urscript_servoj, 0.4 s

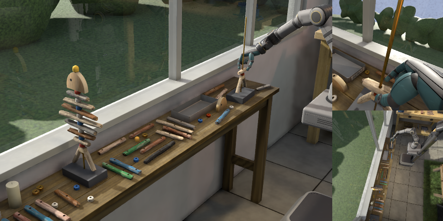R joints 12 32 -6 96 69 43 -57, 575 -5 167, -3 53 -85, 100 5 0, 21, tips 12 16 104, 13 63 106, 5 37 55. Torso joints 518. Base. Camera -447 2008 957, 55 -72 -42, -80 -60 0
servoj([0.2022, 0.5554, -0.1008, 1.6805, 1.2028, 0.7475, -1.0030])
rq_move(187)
set_thumb([0.012, 0.016, 0.104])
set_index([0.013, 0.063, 0.106])
set_middle([0.005, 0.037, 0.055])
set_torso([0.518])
set_base([0.000, 0.000, 0.0000])

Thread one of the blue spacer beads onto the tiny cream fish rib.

servoj([0.2050, 0.3004, -0.1503, 1.8742, 1.1360, 0.7500, -0.9056])
rq_move(178)
set_thumb([0.013, 0.014, 0.104])
set_index([0.013, 0.065, 0.106])
set_middle([0.005, 0.036, 0.062])
set_base([0.000, 0.000, 0.0001])
